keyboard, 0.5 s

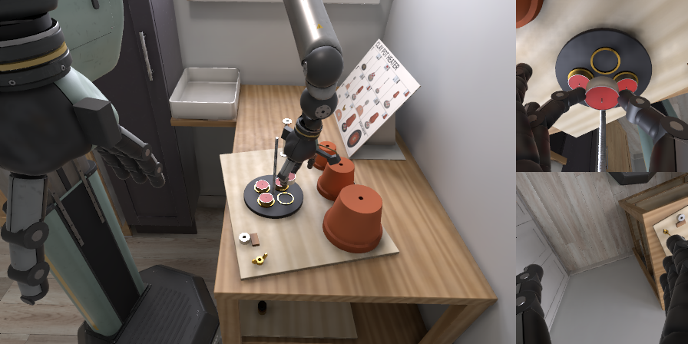R -157 233 207, 0 100 0, 30 0 95, 126, tips 0 -75 145, 23 74 147, 0 74 147, -23 74 147. L 89 533 622, -18 98 12, -57 0 -82, 32, tips 0 26 144, 23 -78 145, 0 -24 146, -23 -78 145. Base. Camera 642, 1 64 77, 100 -1 0

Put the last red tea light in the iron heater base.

L> f31 s1 x15
